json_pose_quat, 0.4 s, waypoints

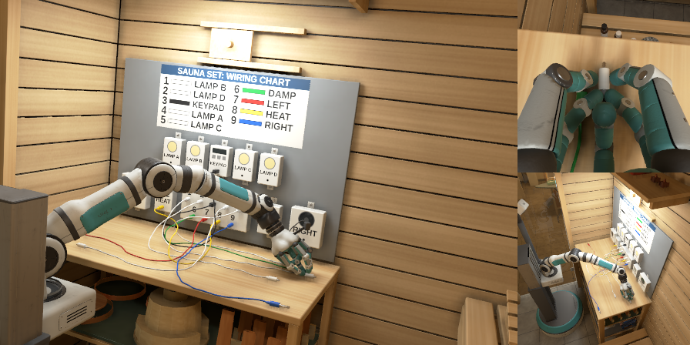R 683 -518 19, 8 -66 -75, -65 53 -55, 20, tips 0 -24 147, 24 -8 147, 5 7 145, 13 -17 93, -9 -2 145. Base. Camera -893 -927 609, 92 35 -17, 37 -92 11
{"arm": {"position": [0.683, -0.518, 0.019], "rotation": [0.087, 0.336, -0.872, 0.346], "gripper": 0.020, "thumb": [0.000, -0.024, 0.147], "index": [0.024, -0.008, 0.147], "middle": [0.005, 0.007, 0.145], "ring": [0.013, -0.017, 0.093], "little": [-0.009, -0.002, 0.145]}, "base": [0.000, 0.000, 0.000]}

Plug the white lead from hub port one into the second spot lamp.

{"arm": {"position": [0.683, -0.518, 0.017], "rotation": [0.090, 0.337, -0.871, 0.345], "gripper": 0.017, "thumb": [0.000, -0.025, 0.147], "middle": [-0.004, -0.003, 0.139], "ring": [0.013, -0.017, 0.094], "little": [-0.003, 0.002, 0.144]}}
